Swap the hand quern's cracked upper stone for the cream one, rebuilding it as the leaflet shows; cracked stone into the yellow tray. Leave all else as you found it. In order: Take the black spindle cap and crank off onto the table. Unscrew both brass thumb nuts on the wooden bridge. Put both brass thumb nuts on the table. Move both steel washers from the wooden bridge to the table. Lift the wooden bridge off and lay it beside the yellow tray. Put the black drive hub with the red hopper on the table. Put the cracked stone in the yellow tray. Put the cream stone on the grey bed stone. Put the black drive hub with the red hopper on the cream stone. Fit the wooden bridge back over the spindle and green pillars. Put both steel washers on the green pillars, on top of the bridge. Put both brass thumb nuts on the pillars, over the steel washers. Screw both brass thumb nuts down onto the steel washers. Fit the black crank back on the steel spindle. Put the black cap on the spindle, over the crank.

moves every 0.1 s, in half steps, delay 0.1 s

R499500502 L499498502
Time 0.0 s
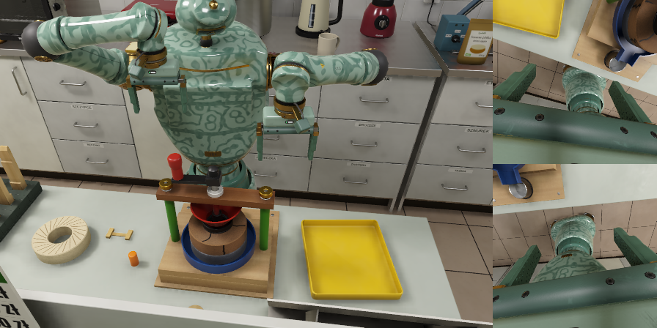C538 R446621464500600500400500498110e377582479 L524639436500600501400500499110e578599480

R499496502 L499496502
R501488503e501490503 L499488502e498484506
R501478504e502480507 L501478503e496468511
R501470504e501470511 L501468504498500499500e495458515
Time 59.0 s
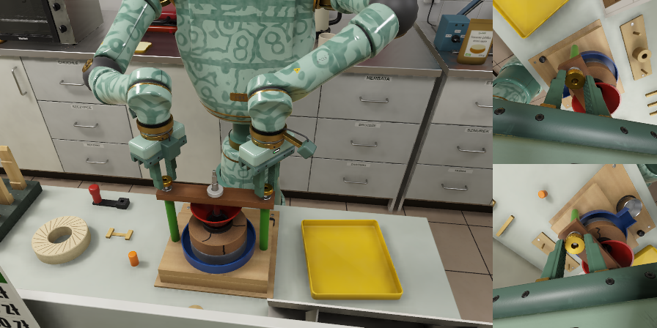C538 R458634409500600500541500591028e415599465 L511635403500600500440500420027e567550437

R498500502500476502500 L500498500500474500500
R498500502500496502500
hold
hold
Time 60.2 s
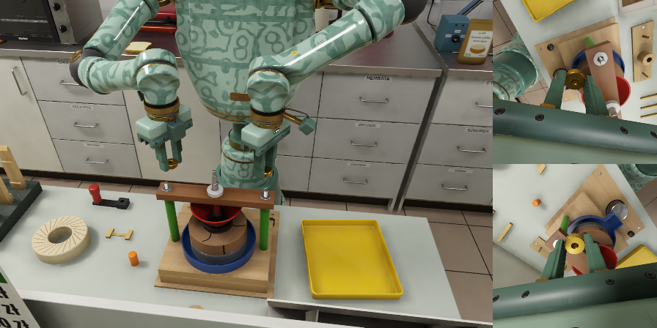C538 R460630420500600499568500573028e406594467 L511634416500600499434499425027e572547438

R514554547500594498500 L495582557502554500500
R513556541500596498500 L494590553500554500500
R511560537500596500500 L494594549498554500500
R511562537500594500500e501532524 L494592547498554500500
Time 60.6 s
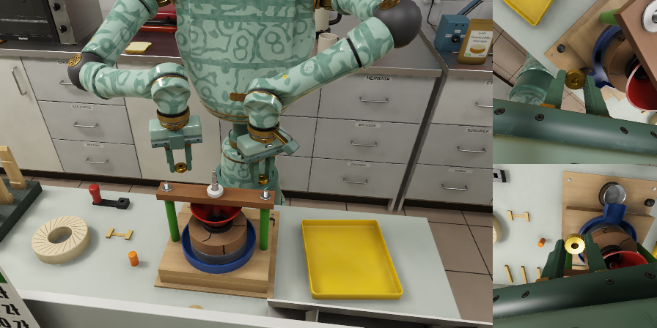C538 R463644431500600500600500503028e402600472 L510654430500600500408500461027e570563437

R512564535500594500500e503538528 L494592547500552500500
R512566535500594500500e505538528 L494592547500550500500
R510566533498594500500 L493588539500546500500
R510568533498594500500 L495584529498538500500e473556511
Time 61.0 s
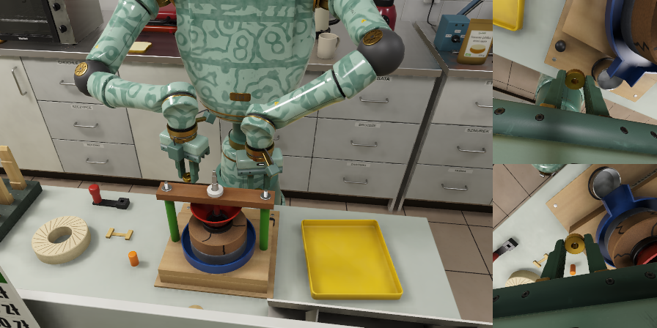C538 R465658438500600500579500438028e403607478 L508674440500600500400500499027e566578438

R510568533500594500500 L496574519500520500500e480554515
R512568533500594500500 L499564510500506500500e492556519
R510568529498594500500 L500544504e502546518
R509568527498586500500 L502528502e506532513
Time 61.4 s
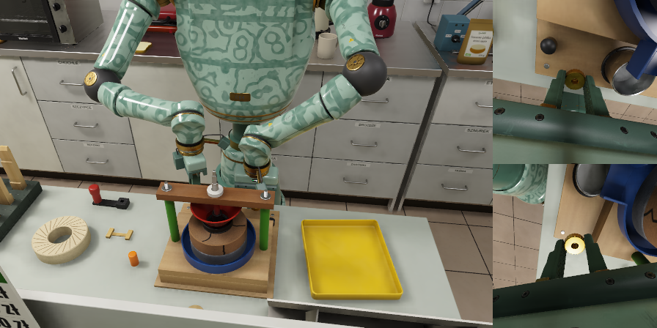C538 R467673445500600500521500402028e406616485 L508690443500600500401500513027e563589442

R504570520500554500500 L500518500
R501568512500520500500 L500514500
R500554504 L500508500
R500536502
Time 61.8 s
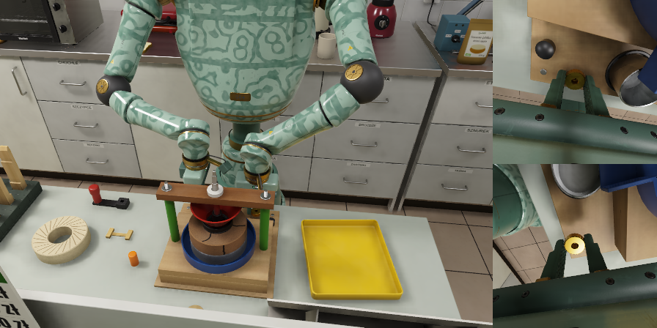C538 R468688448500600500488500401028e410621490 L508693443500600500401500512027e563591443

R500522500
R500516500
R500508498
hold
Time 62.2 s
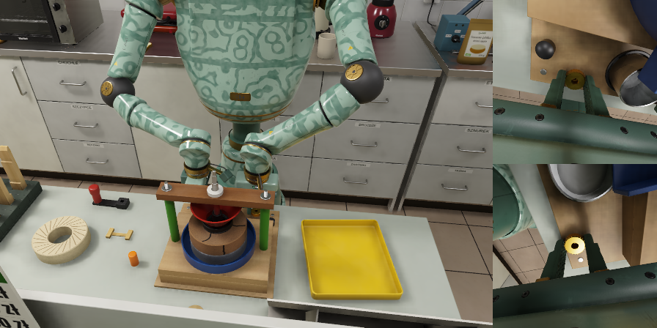C538 R469692448500600500488500401028e411622491 L508693443500600500401500512027e563591443

hold
R500504498500500500511 L500504500500500500511
R500500498 L500500500
L500498500
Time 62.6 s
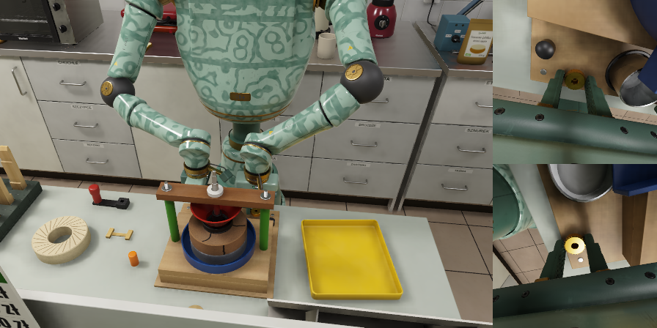C538 R469692448500600500488500401039e411622491 L508693443500600500401500513039e563591443

R500494502 L500492500
R500480502 L500480502
R498462500500502500500 L500462500
R497436494500508500500 L501438494
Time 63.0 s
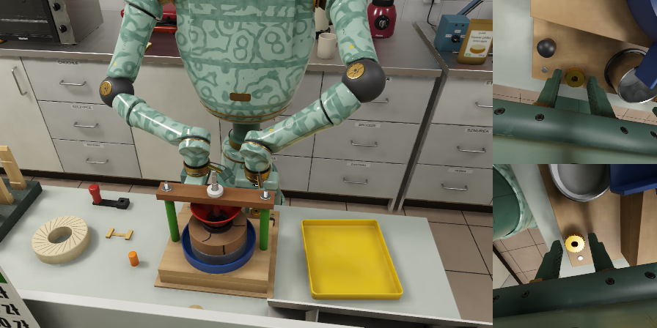C538 R468688448500600500487500401039e409621490 L508689443500600500401500512038e564589442

R496416486500518500500 L503418488
R493404473500546500500 L505404473
R487402459500574500495 L507402461500500500496
R484400452500588500500 L508400451
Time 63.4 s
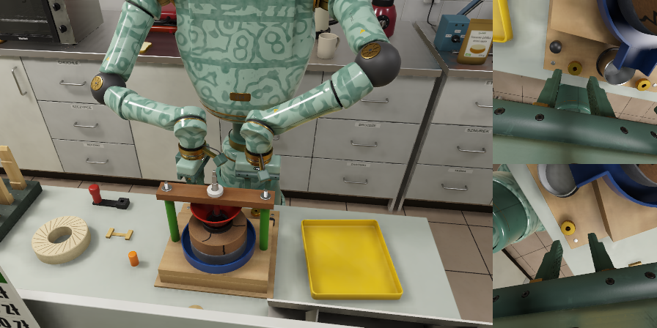C538 R467672444500600500465500406039e407617487 L509673439500600500401500512038e568579439

R484400450500592500500 L508402447
R482400448500592500500 L506402447
R481404446500592500500 L507404445
R481410440500590500500 L506408437
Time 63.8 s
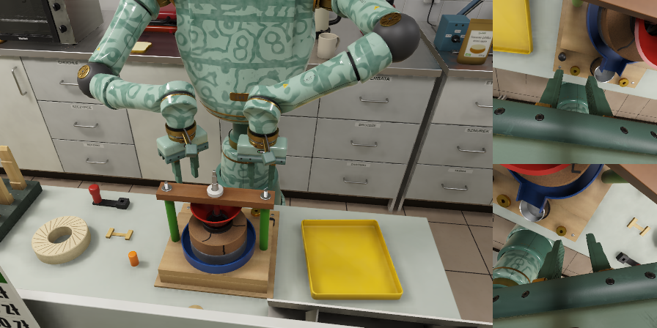C538 R463648432500600500410500456034e403603474 L510649426500600500401500512034e574562437

R480418432500584500500 L506416429
R481428424500566500500 L505428421
R480438420500546500500e520452463 L502438417
R484454431500530500500 L500456430
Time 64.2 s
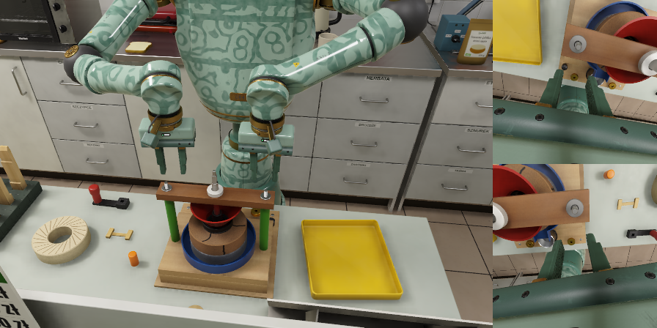C538 R459632416499600500400499504034e405589464 L511633410500600500401500512034e573554437

R488472451500518500500 L500472450
R495486474498508500500 L499488476
L499496494
hold
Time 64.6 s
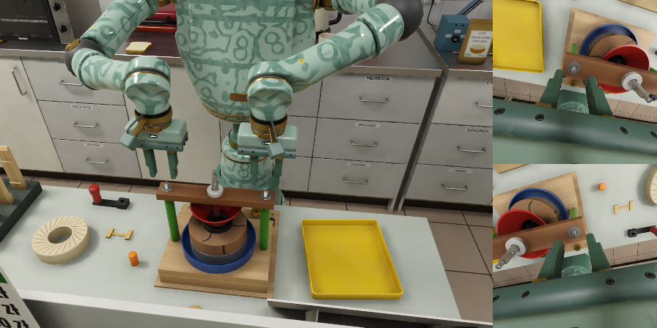C538 R457629409499600500401499512034e408586462 L511630403500600500401500512034e571554437

hold
R500516500500500498500 L502516500
R502532500 L504532500
R502540500 L504538500
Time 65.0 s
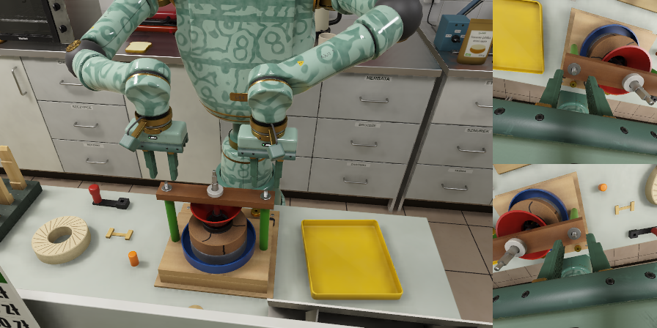C538 R457632409500600500401500512034e408588462 L511633403500600500401500512034e571556437

R502536502 L502536500500500500500
R500530502 L500530500
R500520502 L498522502
R500512502
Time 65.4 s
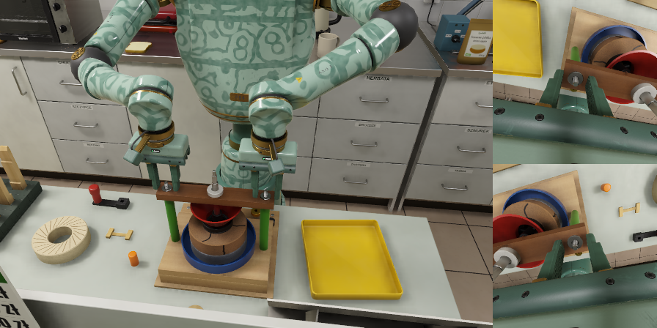C538 R458638409500600500401500512034e409592464 L512640402500600500401500512035e570560436

R500506502 L500504502
R500506500500500500466 L500504500500500500465
hold
hold
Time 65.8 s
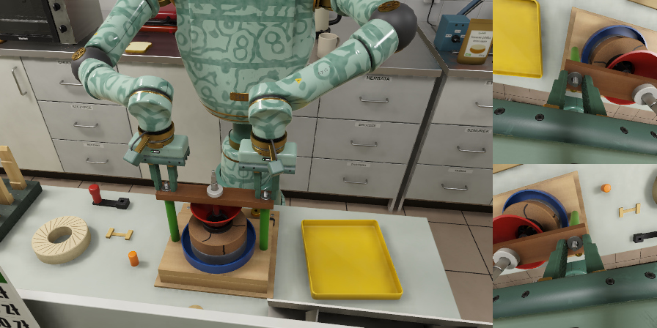C538 R457638409500600500401501512022e409592464 L512640403500600500401501512022e570560436

hold
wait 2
R500496502 L500492500
R500484502 L500480500
R500464500 L500462502
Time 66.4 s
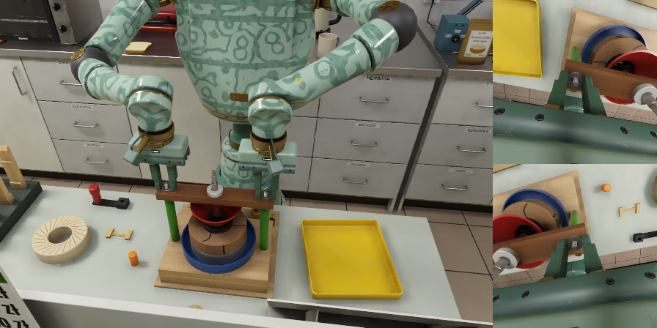C538 R457637409501600500401501512022e409591464 L512638402500600500401500512022e570559436

R503452506 L501452508e504464502
R508462531e486486502 L500466532
R513488557 L497492559
R517530571 L495532573
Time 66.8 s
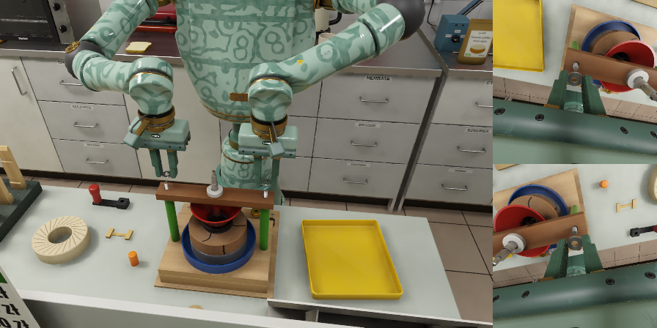C538 R459630415500600499401500512022e405588464 L511632409500600499401500512022e573552437

R517566573 L491566576
R516588563 L490588566
R516596552e503566540 L488596552
R515602544e511568541 L487600544
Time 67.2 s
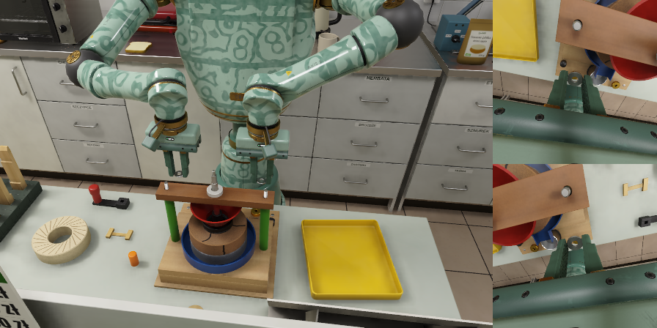C538 R462645427500600500401500512022e403595469 L510646421500600500401500512022e573558437

R515602539500498500500e515564540 L487602540
R512604537 L486602538
R512604535 L488602536
R512600531 L490600533
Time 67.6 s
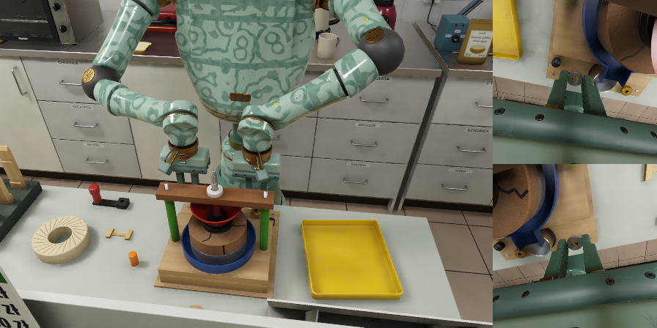C538 R465670436500600500401500512022e407612480 L507671431501600500401501512022e566576438

R509594527 L491594527
R504584518 L494584517
R503572510 L497572508
R500552504 L498552502
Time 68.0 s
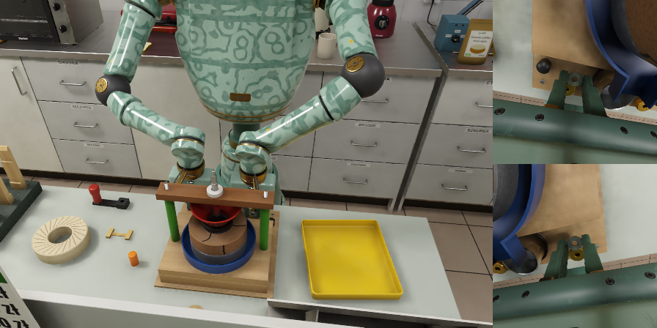C538 R467686440500600500401500512022e410617485 L505688435500600500401500512022e562587441

R500532500 L500532502
R500520500 L500520500
R500516500 L500516500
L500508500
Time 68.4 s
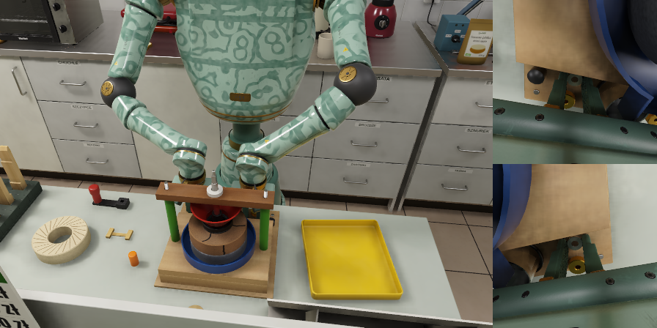C538 R467693440501600500401501512022e413620486 L505694435501600500401501512022e559593443

R500508500 L500508500
hold
hold
R500504500500500502511 L500504500500500502511
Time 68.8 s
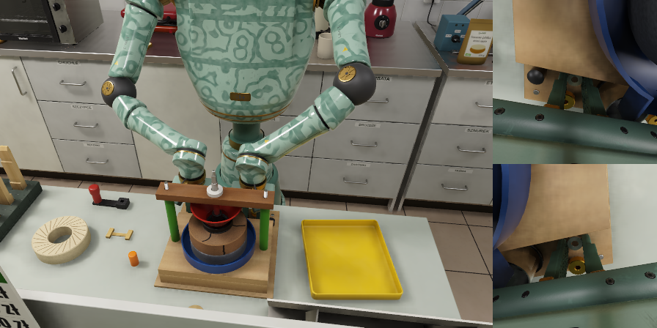C538 R467693440501600500401501512022e413620486 L505694435501600500401501512022e559593443

R500502500 L500502500
L500500500
R502500500 L502498500
R502486500 L502484500
